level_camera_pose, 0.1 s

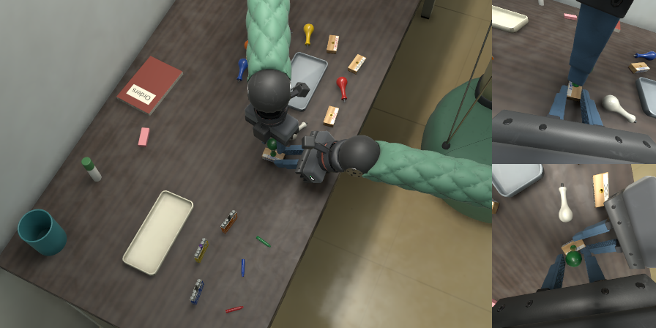R -27 1170 662, 0 100 0, 78 0 -63, 34. L -7 1223 652, -78 55 31, 37 0 93, 24. Camera 2022, -7 88 46, 100 8 0
R493793415500600500578500437034 L498806413422555531537500593024

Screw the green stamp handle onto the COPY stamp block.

R493793415500600500598500481034 L498806413422555531537500593001
